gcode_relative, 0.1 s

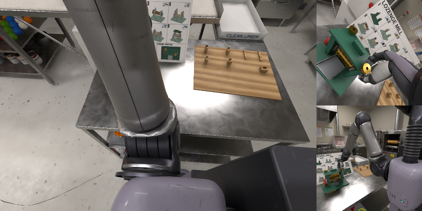R 163 -549 162, 0 1 -100, 15 -99 -1, 37, tips 13 15 104, 20 64 105, 5 64 105, -8 34 55. Base. Head -86 60. Camera 55 -68 571, 4 -50 -87, -100 -7 0

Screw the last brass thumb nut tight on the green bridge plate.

G91 G1 X0.0 Y0.0 Z0.0 A0.0 B0.1 C2.1 S36.3
